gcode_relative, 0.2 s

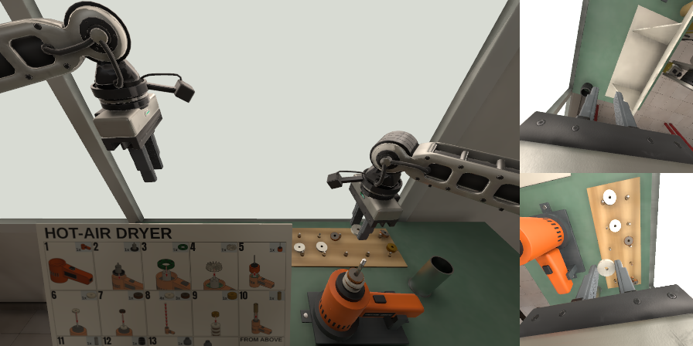R 471 -165 959, 0 0 -100, 98 21 0, 30. L 400 260 1131, 0 0 -100, -97 -24 0, 28. Base. Head 9 37. Camera 126 14 1359, 79 13 -61, 16 -99 0

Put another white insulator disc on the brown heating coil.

T1 G91 G1 X-27.4 Y8.6 Z33.8 A0.0 B0.0 C0.0 S26.8
